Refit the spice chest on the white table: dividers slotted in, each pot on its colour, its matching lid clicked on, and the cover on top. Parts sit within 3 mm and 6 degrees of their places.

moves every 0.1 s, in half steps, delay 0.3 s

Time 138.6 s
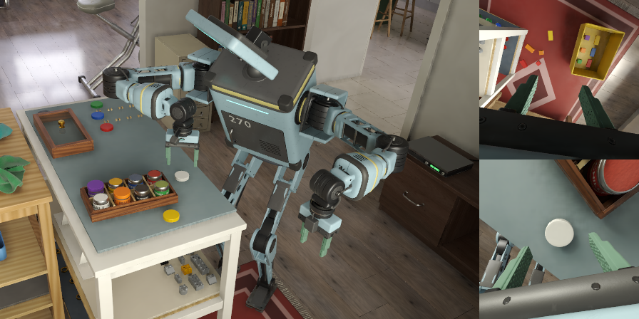C533 R475753631502600498400502501085e410699675 L579745521501600501568500426062e635691573

R499536502
R499550502
R499554502
R499542502
R500526500
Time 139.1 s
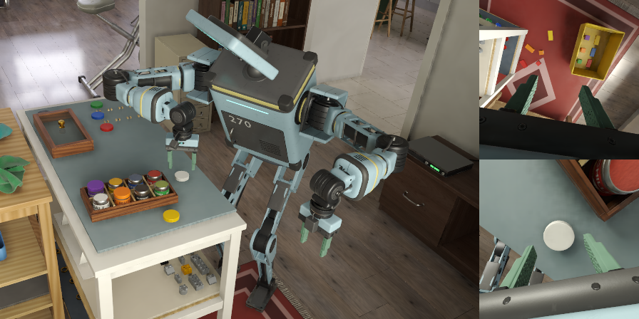C533 R475759631502600498400502501071e410703675 L579745521501600501568500426062e635691573

R500512500
hold
hold
R500500500500500500460
R500500500500500500460
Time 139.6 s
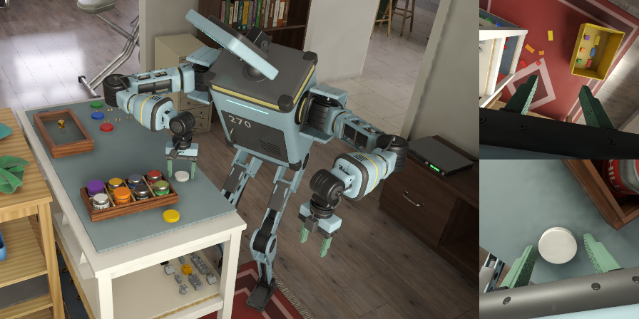C533 R475766631502600498400502501071e410707675 L579745521501600501568500426062e635691573

R500500500500500500460
R500500500500500500460
R500498500500500500490
R500498500500500500490
R500500500500500500490
hold
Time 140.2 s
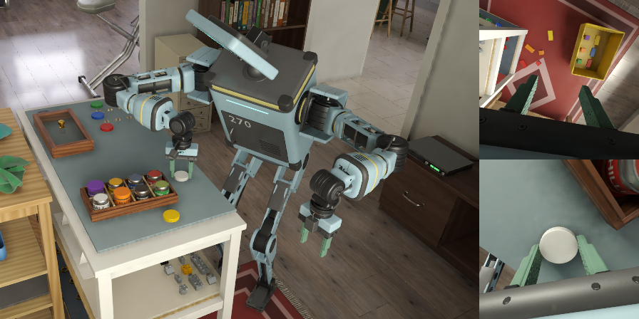C533 R475766631502600498400502501052e410707675 L579745521501600501568500426062e635691573

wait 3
R500480500e499482497
R499458497e500470496
R492430490e496458502
R479412481500502500500
R458424461502504501500
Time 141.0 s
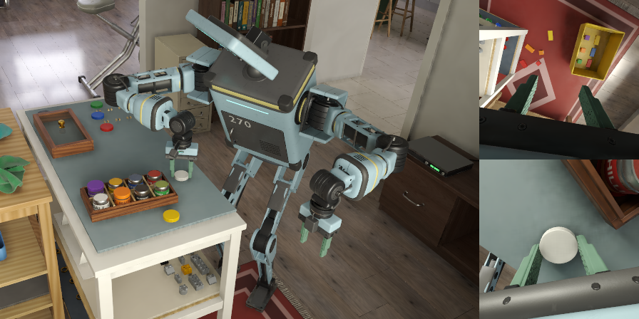C533 R475763631502600498400502502052e410703675 L579745521501600501568500426062e635692573

R438448440502506501500
R425476427500506500500
R421494422500506500500
R421502422499508502500e505500487
R421502422499508502500e507494484
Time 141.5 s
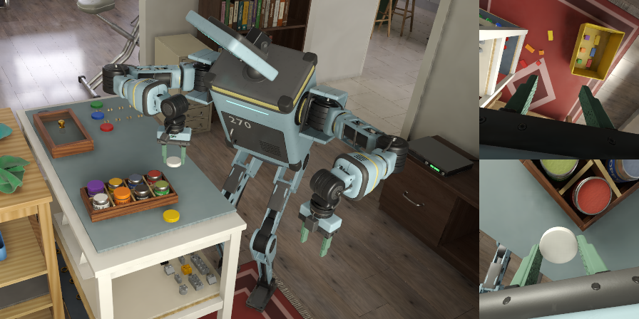C533 R464745621502600498400502505052e409696676 L579745521501600501568500426062e635692573

R419502421499506502500
R419504421499506502500
R419504421499508502500
R421502422499508502500
R423502426499506502500
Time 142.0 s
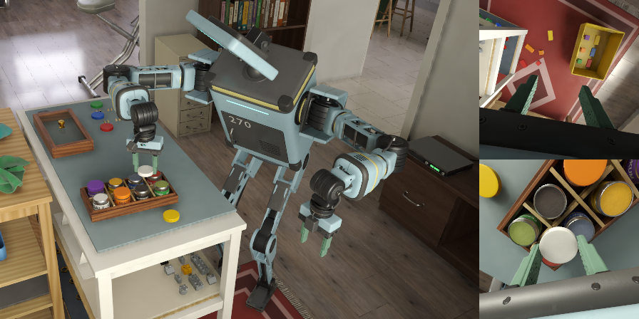C533 R442745600502600498401502511052e412696670 L579745521501600501568500426062e635691573

R428502429499506502500
R440502441
R453502453499504502500
R467502469
R481502482
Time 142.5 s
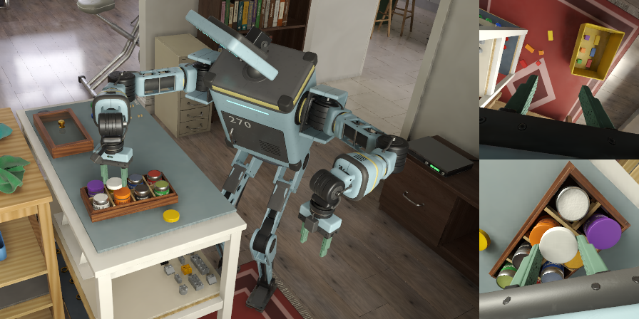C533 R422745580503600498402503517052e421696657 L579745521501600501568500426062e635691573

R492502490
hold
hold
hold
hold
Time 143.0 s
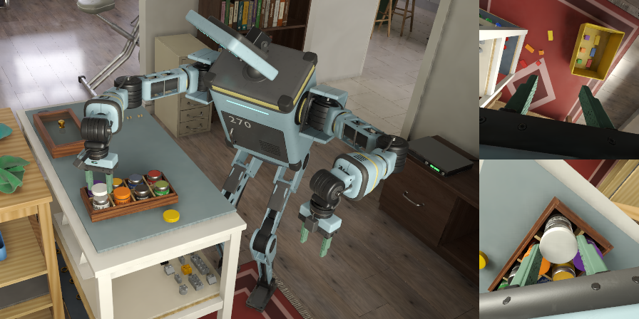C533 R416745574502600498402503519051e425696651 L579745521501600501568500426062e635691573

R500506500501500503500
R501514498
R504516498503500502500
R503516499
R500516500
R499518502
